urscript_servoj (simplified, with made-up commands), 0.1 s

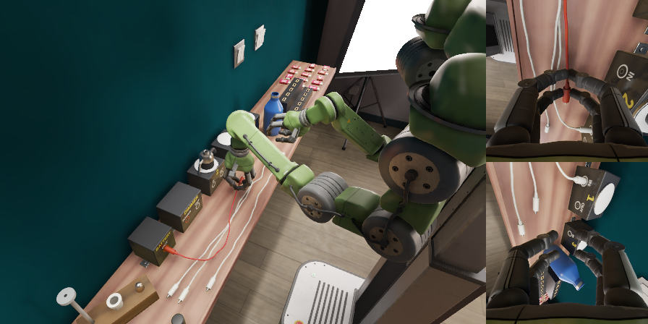R joints -16 -36 36 127 124 105 147, 446 -193 148, 67 -20 -71, 74 22 63, 25, tips 18 -21 147, 18 20 147, -18 21 147, -18 -21 147. L joints -23 -6 65 47 131 133 -19, 495 19 50, 1 0 -100, 99 13 1, 0, tips 19 6 143, 18 -4 142, -18 -11 145, -18 11 145. Torso joints 742. Base. Camera 214 621 766, 30 -67 -68, -91 -42 2
right: servoj([-0.2837, -0.6306, 0.6223, 2.2188, 2.1653, 1.8411, 2.5707])
right: rq_move(205)
right: set_thumb([0.018, -0.021, 0.147])
right: set_index([0.018, 0.020, 0.147])
right: set_middle([-0.018, 0.021, 0.147])
right: set_ring([-0.018, -0.021, 0.147])
left: servoj([-0.4070, -0.1092, 1.1290, 0.8274, 2.2806, 2.3284, -0.3251])
left: rq_move(255)
left: set_thumb([0.019, 0.006, 0.143])
left: set_index([0.018, -0.004, 0.142])
left: set_middle([-0.018, -0.011, 0.145])
left: set_ring([-0.018, 0.011, 0.145])
set_torso([0.742])
set_base([0.000, 0.000, 0.0000])

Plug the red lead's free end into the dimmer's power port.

right: servoj([-0.2857, -0.6321, 0.6219, 2.2201, 2.1637, 1.8410, 2.5723])
right: set_middle([-0.018, 0.020, 0.147])
right: set_ring([-0.018, -0.020, 0.147])
left: servoj([-0.4036, -0.2953, 1.3507, 0.8887, 2.1391, 2.5242, -0.3512])
left: set_thumb([0.019, -0.011, 0.132])
left: set_index([0.018, 0.021, 0.126])
left: set_middle([-0.018, 0.023, 0.124])
left: set_ring([-0.018, -0.023, 0.124])
set_base([0.000, 0.000, 0.0003])
